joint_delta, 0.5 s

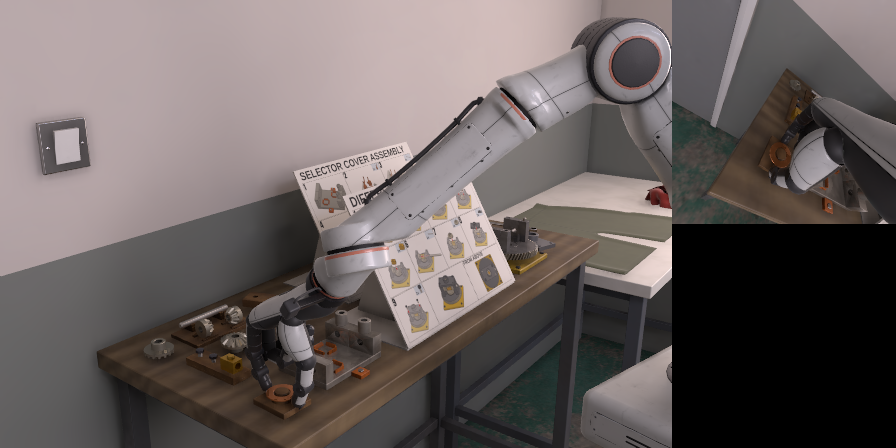R joints -55 30 101 -65 36 78, 508 492 890, 2 0 -100, 98 19 2, 30, tips 21 31 176, 21 102 178, 9 61 105, -14 57 94, -30 56 85. Torso joints 516. Base. Camera -336 1007 1457, 77 -57 -29, -60 -80 -2

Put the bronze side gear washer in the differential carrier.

R500502500498498504499t501500501i500500500m500500500r500500500l500500500
